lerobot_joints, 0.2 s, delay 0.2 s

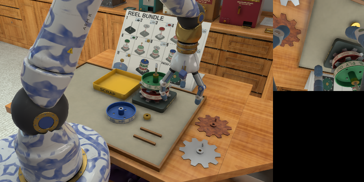R joints 25 22 10 107 -5 51 -95, 479 -121 139, 1 0 -100, 12 99 0, 101, tips 0 -61 147, 50 29 147, -50 28 147. Torso joints 564. Base. Camera -165 -411 572, 69 50 -53, 59 -80 1
{"j1.pos": 24.6, "j2.pos": 22.1, "j3.pos": 10.1, "j4.pos": 106.7, "j5.pos": -4.6, "j6.pos": 51.3, "j7.pos": -95.3, "grip.pos": 71, "thumb_x.pos": 0.0, "thumb_y.pos": -60.7, "thumb_z.pos": 146.9, "index_x.pos": 49.8, "index_y.pos": 28.6, "index_z.pos": 146.8, "middle_x.pos": -49.7, "middle_y.pos": 28.5, "middle_z.pos": 146.8, "t1.pos": 563.9, "forward.pos": 0.0, "left.pos": 0.0, "turn_left.pos": 0.0}

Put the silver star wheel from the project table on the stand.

{"j1.pos": 37.4, "j2.pos": 24.0, "j3.pos": 8.7, "j4.pos": 110.4, "j5.pos": -4.9, "j6.pos": 45.9, "j7.pos": -118.5, "grip.pos": 75, "thumb_x.pos": 0.0, "thumb_y.pos": -61.2, "thumb_z.pos": 146.2, "index_x.pos": 53.1, "index_y.pos": 30.0, "index_z.pos": 147.1, "middle_x.pos": -53.1, "middle_y.pos": 30.6, "middle_z.pos": 147.0, "t1.pos": 564.4, "forward.pos": -0.1, "left.pos": 0.0, "turn_left.pos": 0.0}
